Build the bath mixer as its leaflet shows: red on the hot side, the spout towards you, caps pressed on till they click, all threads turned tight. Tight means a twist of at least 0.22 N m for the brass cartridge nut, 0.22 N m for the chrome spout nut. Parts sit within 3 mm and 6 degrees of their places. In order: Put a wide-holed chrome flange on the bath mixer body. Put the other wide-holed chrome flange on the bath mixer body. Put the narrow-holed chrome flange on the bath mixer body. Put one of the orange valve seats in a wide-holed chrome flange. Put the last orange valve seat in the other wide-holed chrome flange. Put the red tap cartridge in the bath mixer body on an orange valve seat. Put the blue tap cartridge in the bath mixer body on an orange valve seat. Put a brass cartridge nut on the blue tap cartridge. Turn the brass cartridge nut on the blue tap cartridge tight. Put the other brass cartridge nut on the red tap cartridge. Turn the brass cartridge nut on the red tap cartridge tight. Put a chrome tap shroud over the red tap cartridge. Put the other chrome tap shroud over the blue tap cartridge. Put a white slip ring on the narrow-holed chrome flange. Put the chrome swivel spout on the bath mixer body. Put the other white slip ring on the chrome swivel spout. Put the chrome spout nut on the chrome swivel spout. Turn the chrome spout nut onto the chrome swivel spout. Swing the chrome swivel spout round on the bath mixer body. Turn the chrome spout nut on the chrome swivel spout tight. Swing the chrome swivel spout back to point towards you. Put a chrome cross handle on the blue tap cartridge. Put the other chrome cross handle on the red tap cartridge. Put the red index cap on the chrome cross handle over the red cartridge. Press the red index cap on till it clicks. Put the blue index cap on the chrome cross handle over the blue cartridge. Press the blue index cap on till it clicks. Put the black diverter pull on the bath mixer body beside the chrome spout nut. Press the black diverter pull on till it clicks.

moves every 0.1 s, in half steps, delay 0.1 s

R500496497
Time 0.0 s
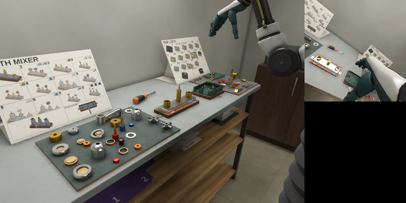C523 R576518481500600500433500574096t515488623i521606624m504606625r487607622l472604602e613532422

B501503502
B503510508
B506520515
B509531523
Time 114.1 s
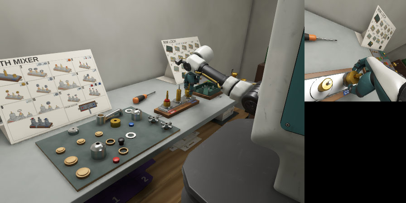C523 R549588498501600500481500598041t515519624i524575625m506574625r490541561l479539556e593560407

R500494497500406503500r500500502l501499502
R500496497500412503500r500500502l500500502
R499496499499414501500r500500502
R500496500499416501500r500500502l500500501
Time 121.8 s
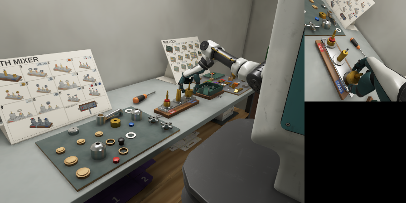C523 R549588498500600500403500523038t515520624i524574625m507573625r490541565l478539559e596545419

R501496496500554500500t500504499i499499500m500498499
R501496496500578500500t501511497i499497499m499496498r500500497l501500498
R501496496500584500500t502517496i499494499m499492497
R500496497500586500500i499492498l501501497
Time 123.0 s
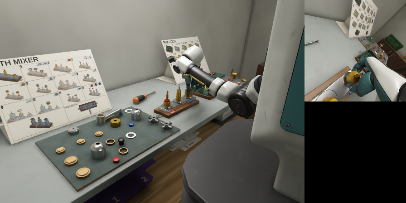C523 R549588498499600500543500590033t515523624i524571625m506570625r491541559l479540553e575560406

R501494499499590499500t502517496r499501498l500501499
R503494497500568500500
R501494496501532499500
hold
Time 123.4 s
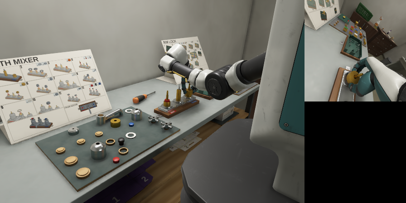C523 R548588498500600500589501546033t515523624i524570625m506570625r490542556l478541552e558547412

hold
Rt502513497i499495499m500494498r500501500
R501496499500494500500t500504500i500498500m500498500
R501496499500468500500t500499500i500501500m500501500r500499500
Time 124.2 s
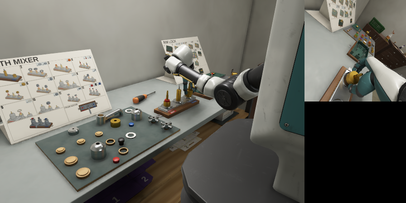C523 R549588498500600500561500579039t515519624i524573625m506573625r490541556l478541551e567555408

R500496497499388501500i500499500m500501500r500499502l500499502
R500494497500386503500i499500500r500499504
R499496499500388503500i500501500
R499496496500392503500r500500503l500500502
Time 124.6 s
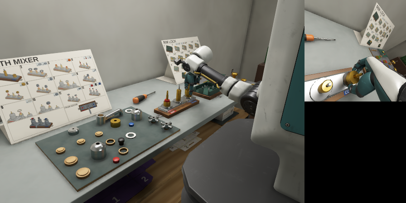C523 R549588498501600500485500599039t515519624i524573625m506574625r490540559l478540553e589561406

R499494496500400503500r500500502
R500494497500408503500r500500502
R499496499499412501500l501500502
R499496499499416501500
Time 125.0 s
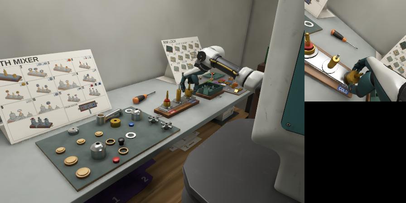C523 R549588498501600500424501565040t515519624i524574625m506574625r490540562l478540555e603553412

R499496499499416501500t500502500i499498500m500497500r500500504l501499504
R500494497501440501500t500505500i500496500m500495500
Rl500499503
R501496496500520500500t500501500i500501500m500499500
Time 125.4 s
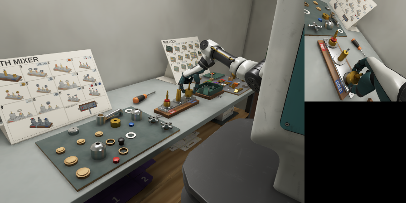C523 R548588498500600500402500521035t515521624i524572625m506571626r490540566l479539559e595545419

R503496497500558500500t500507499i499498500m500497499r500500499l500500499
R501496496500578500500t502514497i499495499m500494497r500500497l501500497
R501496496500584500500t502517496i499492498m500491497
R499496496501586501500t502515497r500500497l501501497
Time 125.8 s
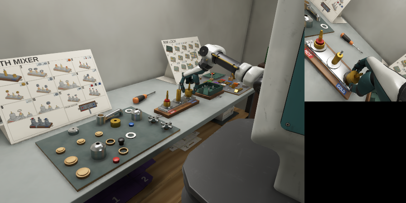C523 R549588498500600499419501559034t514523624i524572625m506572625r490540564l479539558e602550415

R499496496501592499500t502515496i499490498m499489497r500500497
R500494497500602500500l500500498
R499494499500608500500r500500497l500500498
R500496497501612499500
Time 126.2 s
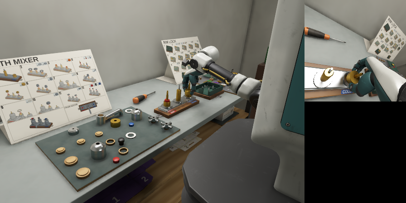C523 R549588498499600499475500597033t515523624i524571625m506570625r490540561l479540555e597558408

R500494497501614499500t502517496m500492497r500501497l500501498
R500494497500616497500
R500494497499610499500
R500494497499598499500i499493499r500501498l500501498
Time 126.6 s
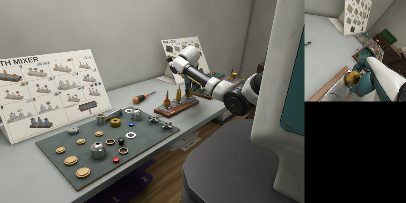C523 R549588498499600500554500584033t515522624i524571625m506570625r490541558l479541553e575559406

R500494497500588497500m500493498
R500494497501562499500t501508499i499497500m500496499r500500499l500500499
R500494497500528500500t501500500i500500499m500501500r500499501l500499501
R501496496500486500500t501498500i500502500m500502500
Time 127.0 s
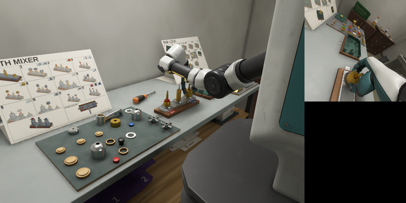C523 R548588498500600500590500544034t514522624i524571625m506570625r490541557l478541551e558547412

R501496496500450500500t501498500i500503500m500502500r500500501
R501496496500428500500i500502500
R501496499500412500500
R500498497500398500500
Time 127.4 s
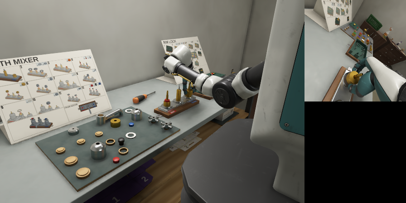C523 R549588498500600500567500574039t515519624i524574625m506572625r490541558l478540552e565554409

R500496497500390500500m500502500r500500502l501500502
R500496497500386500500
R500496497500388500500r500499504l500500503
R500496497499390501500r500499504l500500503
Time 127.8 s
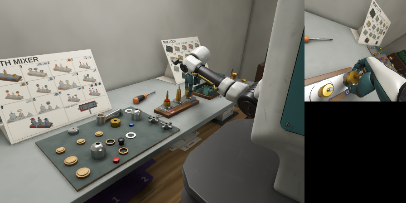C523 R549588498501600500493500600040t515519624i524574625m506574625r491541560l479540554e587561406

R499494499500398503500r500500504
R499494499500406503500r500500502
R500496497499412501500r500500502l500500501
R500496497499414501500l500500502
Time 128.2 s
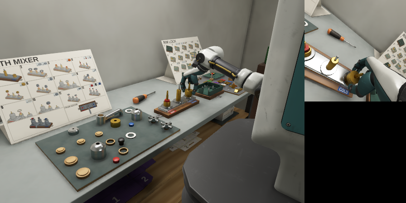C523 R549588498501600501428501569040t515519624i524574625m506574625r491540564l478540557e602554411

R501496499499416501500
R500494497499428501500t500505500i500496500m500495500r499500502l501499502
R499494496500460503500i500499501
R499496496501502501500t500501500i500501500m500499500
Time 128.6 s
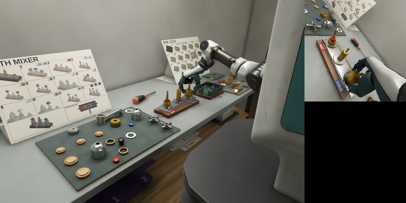C523 R548588498500600500402500522036t515521624i524573625m506572626r490540566l479540559e596545419

R503496497500544500500t500505499i499499500m500499499r500500499
R501496496500572500500t501512497i499495499m500496498r500500497l500500497
R500496497500582500500t502517496i499492498m500492497
R499496496500586500500t502515497r500500497
